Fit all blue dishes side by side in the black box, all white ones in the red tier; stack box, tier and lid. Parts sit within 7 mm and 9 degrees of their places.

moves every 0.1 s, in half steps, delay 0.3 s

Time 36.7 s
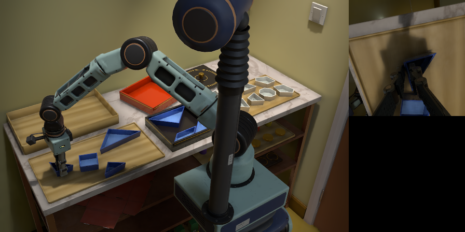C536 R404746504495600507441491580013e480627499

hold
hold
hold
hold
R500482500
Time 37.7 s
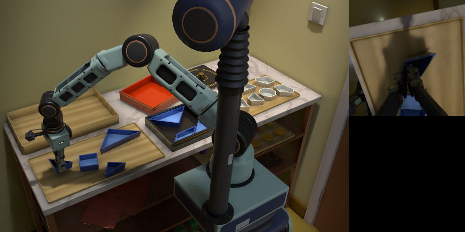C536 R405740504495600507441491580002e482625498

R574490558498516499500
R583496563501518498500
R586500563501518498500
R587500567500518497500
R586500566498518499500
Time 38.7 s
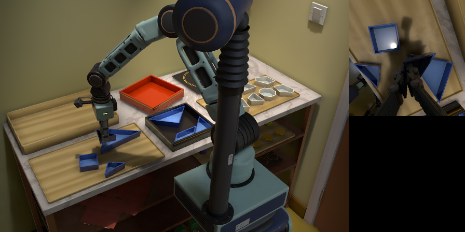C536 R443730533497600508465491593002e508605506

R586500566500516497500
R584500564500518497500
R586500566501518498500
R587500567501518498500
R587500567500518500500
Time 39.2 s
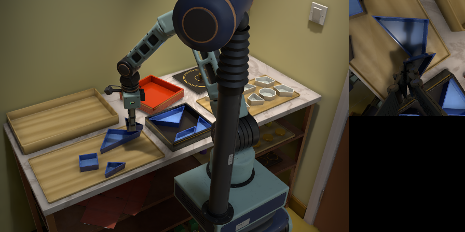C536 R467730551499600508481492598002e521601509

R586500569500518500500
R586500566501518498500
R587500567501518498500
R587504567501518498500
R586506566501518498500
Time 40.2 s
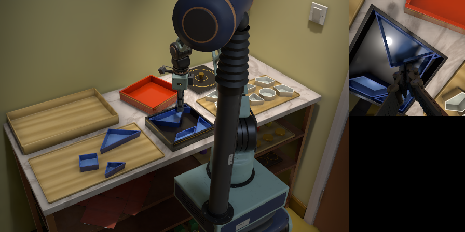C536 R515732587502600508514492599002e540604521

R503500503501500498500
hold
R500500500
hold
R500504500
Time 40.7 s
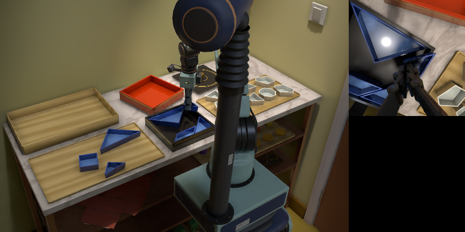C536 R521733592502600508519492598002e543606525

R499510502500502500500
R499516502
R500520500
R500522500
R500522500
R500524503
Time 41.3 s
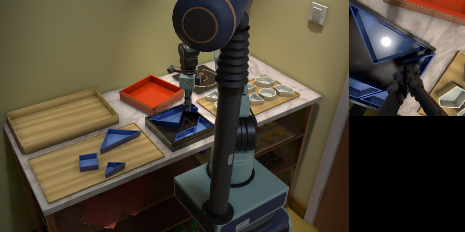C536 R521735593503600508520492598002e543608526

R500526503
R500522503
R500518500
R500512500
R500508500500500500510
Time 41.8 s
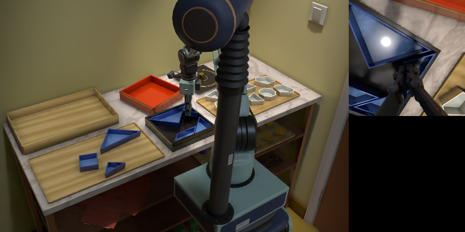C536 R521742593503600508520492598002e542611529

R500504500500500500507
hold
hold
hold
hold
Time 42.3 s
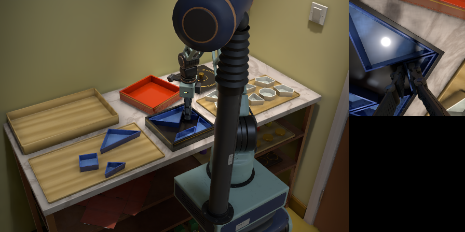C536 R521745593503600508520492598013e541613531

R502484501
R500464500
R496446499
R488440495499500502500
R465454489497498500500
R443478478496496502500
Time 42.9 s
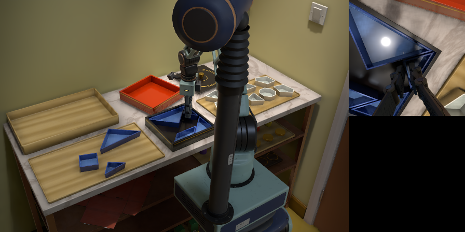C536 R521741593503600508520491598013e542611529

R418494471494496501500
R409500466494498501500
R398502463493496502500e463510503
R400502461493496502500e464514506
R403500464493496502500
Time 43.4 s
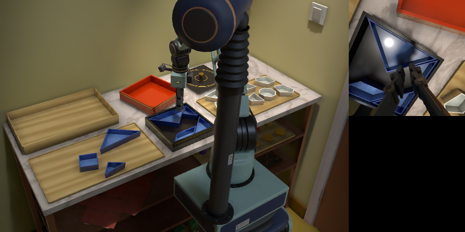C536 R510732589502600505518494598013e539607524

R401500463493496502500
R400500461493496502500
R401500463494496501500
R401504463494496501500
R403510464493496502500
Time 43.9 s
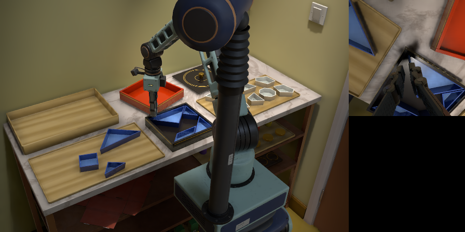C536 R482732578500600499514501599013e527610525

R409514466493496502500
R419516469494498501500
R441512477496498502500
R463508485
R485502496
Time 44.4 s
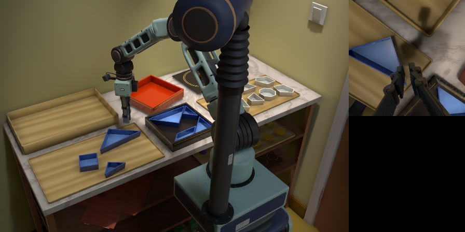C536 R455734568500600493510507599013e513618526

hold
hold
hold
R500510500
R502522501
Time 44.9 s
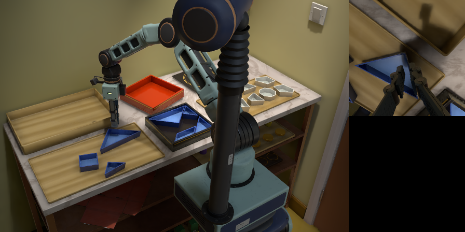C536 R446735565500600491509509599013e507623526

R502532501
R500534500
R501532498
R500524500
R500516500
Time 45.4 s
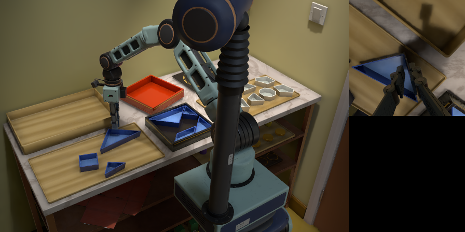C536 R446739565499600491509509599013e507624527

R500510500
hold
hold
R500500500500500500487
hold
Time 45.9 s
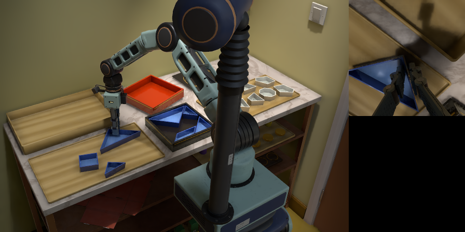C536 R446746565500600491509509599013e505628529

hold
hold
hold
hold
hold
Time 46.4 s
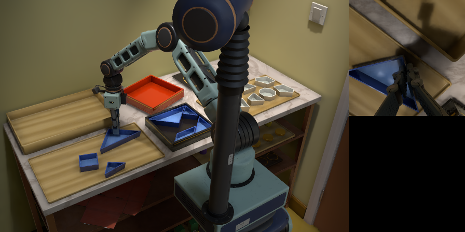C536 R446746565500600491509509599003e505628529

hold
R499478502
R502454501
R510434500500506500500
R520428501498514499500
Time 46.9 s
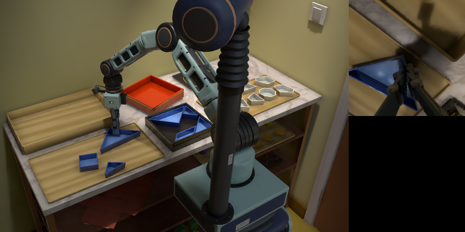C536 R446746565500600491509509599002e505628529

R543446502498532499500
R567474504498550499500
R584492502497562500500
R590496504498566499500
R593498504498568499500
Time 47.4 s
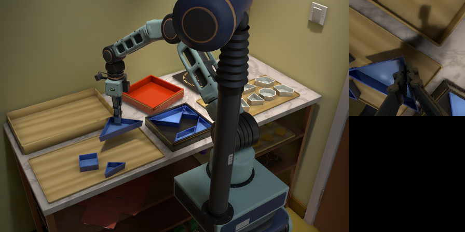C536 R451731565499600492522508597002e511617524

R591500503498566499500
R591500503498566499500
R591498503498568499500
R588500503498566499500
R590504504500566497500
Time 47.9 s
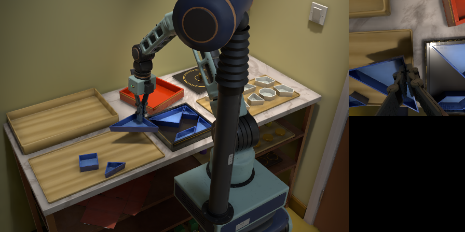C536 R475730566493600494575509566002e523606518

R588508503500564497500
R581512502500560500500
R564510501500548500500
R541506500498530499500
R521504499498516499500
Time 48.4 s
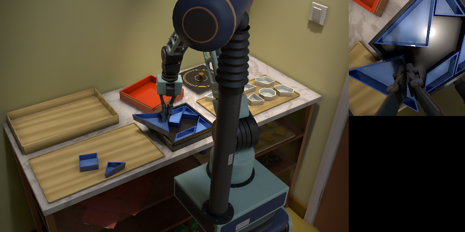C536 R500731567492600499599508508002e530599512

hold
hold
hold
R498504499502498501500
R498512499
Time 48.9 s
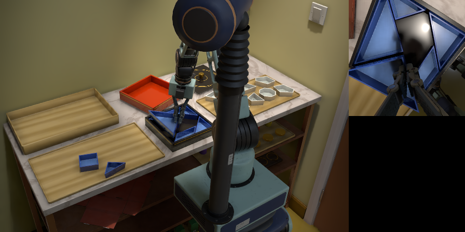C536 R510733567492600501598508481002e533598511

R500518500502500501500
R500520500
R501520498
R500522500
R499524502
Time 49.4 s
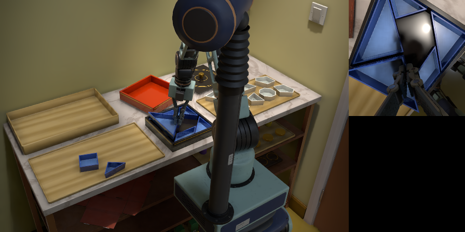C536 R510736567492600502598508481002e532599512

R499524502
R498520499
R498516499
R499510502
R500506500
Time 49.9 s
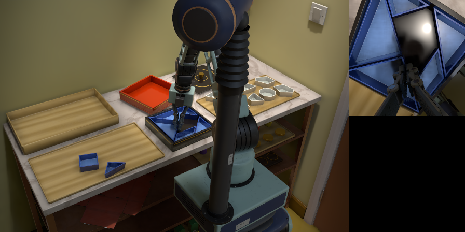C536 R510742567492600502598509481002e531602517

R500504500
hold
hold
hold
R498500499502500501510
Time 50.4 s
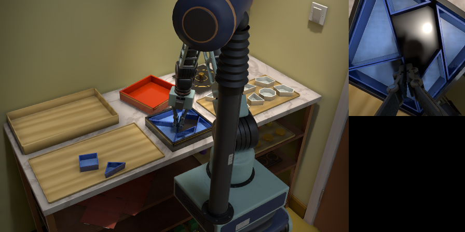C536 R510745567491600501598509481002e531604519

R498500499502500501507
hold
hold
R502492501
R502476501
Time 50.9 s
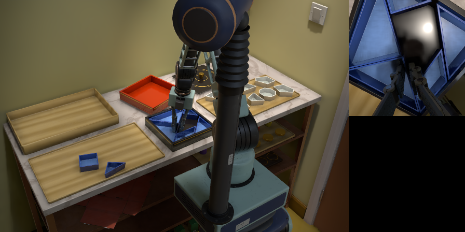C536 R509745567491600502598509481013e531604519

R498456499
R495438496498498499500
R485442487498488499500
R469466472500474500500
R452488455500458500500
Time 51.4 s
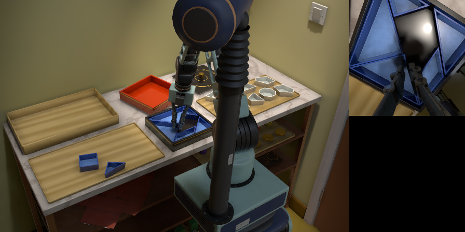C536 R509738567491600502598509482013e532601515

R432496441500444500500
R424500432500436500500
R422500431500434500500
R422500431498436499500
R421500429497436500500
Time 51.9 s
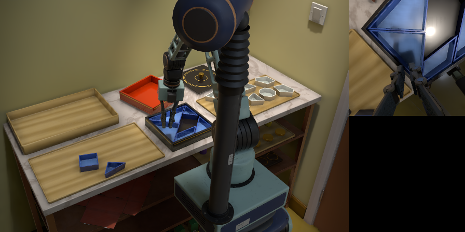C536 R497732556491600499598509518013e531596507

R422500431499436502500
R424500432499436502500
R421502429499434502500
R419506428500434500500
R424510432500436500500
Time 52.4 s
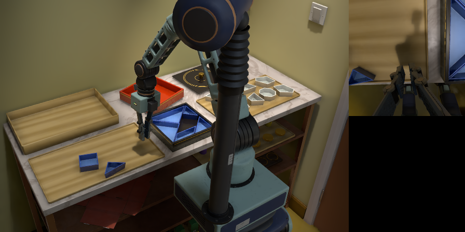C536 R475731536494600494569509572013e525596504

R427516434499440502500
R439516445499450502500
R458510463500466500500
R478506479500482500500
R492502494499494502500
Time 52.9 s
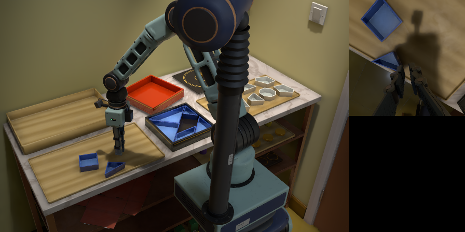C536 R455734518499600491515509598013e513601504

R498500499
hold
hold
R500512503
R500524503
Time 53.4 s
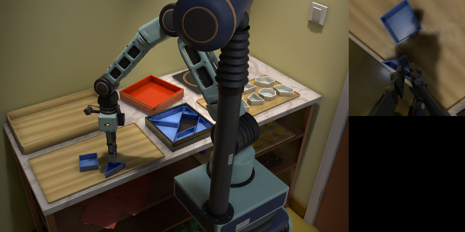C536 R450735514500600491503509600013e509603504

R502532501
R501534498
R501530498
R500524500
R500516500
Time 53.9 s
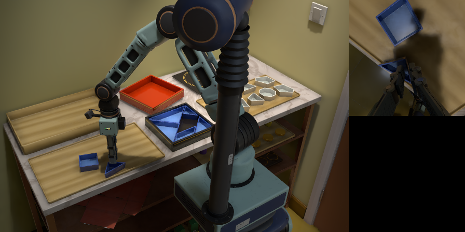C536 R450741514500600491503509600013e507605506

R500510500
hold
hold
R500500500500500500487
hold
